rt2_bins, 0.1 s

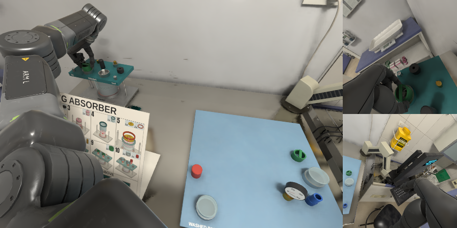R 364 -385 484, 0 0 -100, 100 0 0, 96, tips 15 -12 123, 21 106 124, 4 106 125, -13 107 122, -28 104 102. L 305 793 183, -1 2 -100, 65 -76 -2, 22, tips 15 -20 124, 15 -70 126, 7 -44 64, -10 -43 57, -22 -41 52. Base. Head 41 45. Camera 52 55 548, 53 46 -71, 66 -75 0

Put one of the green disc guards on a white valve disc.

0 128 128 128 128 128 128 0 128 128 128 128 128 128 128 128 128 128 128 128 128 128 128 128 128 127 128 128 128 237 128 128 128 128 128 128 128 128 128 128 128 128 128 128 128 128 128 128 128 128
